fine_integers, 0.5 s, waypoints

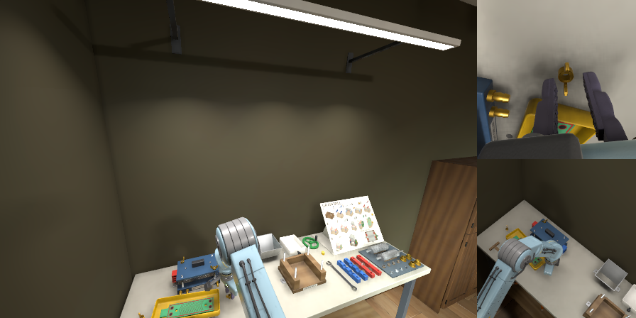R 614 37 29, 1 -4 -100, -89 -46 1, 26. Base. Camera 30 159 773, 94 -27 -21, -28 -96 0
61373,3691,2858,26617,-16203,436,2565,0,0,0

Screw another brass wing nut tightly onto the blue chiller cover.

61199,3499,1494,26568,-16277,422,1965,0,0,-2
